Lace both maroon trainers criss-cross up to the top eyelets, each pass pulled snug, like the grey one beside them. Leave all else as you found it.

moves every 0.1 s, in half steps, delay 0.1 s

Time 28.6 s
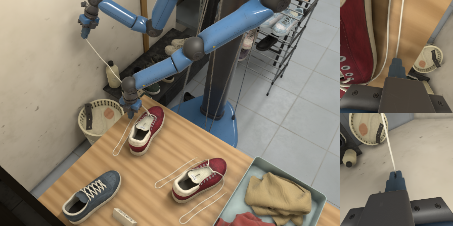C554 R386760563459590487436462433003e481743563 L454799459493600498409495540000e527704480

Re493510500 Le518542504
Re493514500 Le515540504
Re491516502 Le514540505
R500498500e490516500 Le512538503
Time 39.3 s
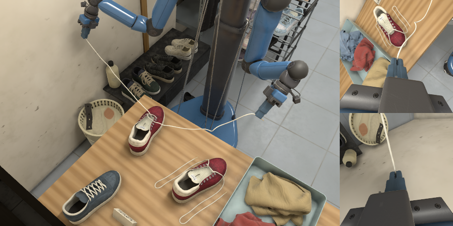C554 R386760563459590487436462433003e481742563 L591740420446573458509554584003e601747503

hold
L504500499499500498500
L536506495488506484500
L573512490479512466500
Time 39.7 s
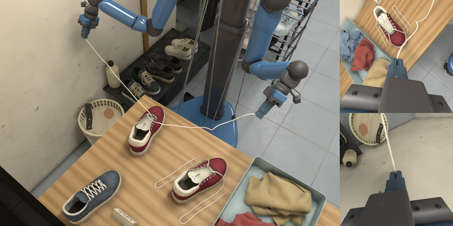C554 R386760563459590487436462433003e481742563 L592740419446573458509554584003e601747502

L585514486480510457500
L579514485486506455500
L568514484494498459500
L555510483502488466500
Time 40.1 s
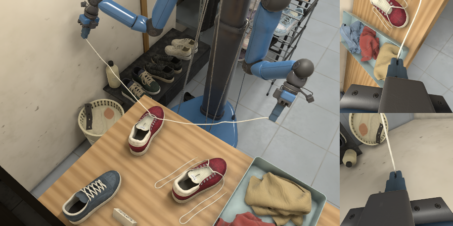C554 R386760563459590487436462433003e481742563 L608743417465580451531559575003e602747501

R500500500 L531504492504484472500
L512500499502486476500
L501498502500488480500
L500498503500490483500
